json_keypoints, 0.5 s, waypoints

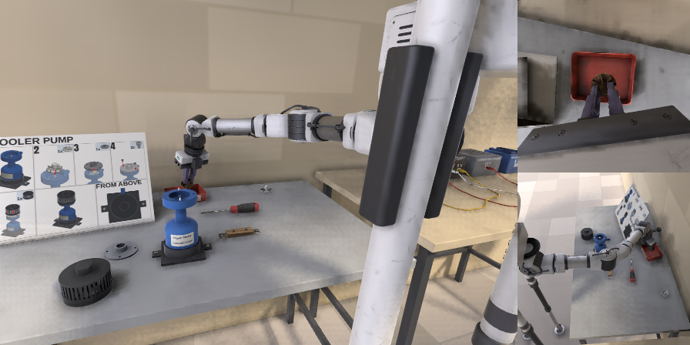R 925 279 85, 32 13 -94, 38 -92 0, 15. Base. Camera -93 407 441, 88 -36 -31, -36 -93 4
{"arm": {"points": [887.2, 263.1, 197.6, 918.8, 295.1, 85.0, 932.0, 263.2, 84.9]}, "base": [0.0, 0.0, 0.000]}

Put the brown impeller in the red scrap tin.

{"arm": {"points": [884.3, 265.2, 153.5, 918.7, 290.5, 40.9, 926.3, 272.0, 40.9]}, "base": [-0.1, 0.0, 0.000]}
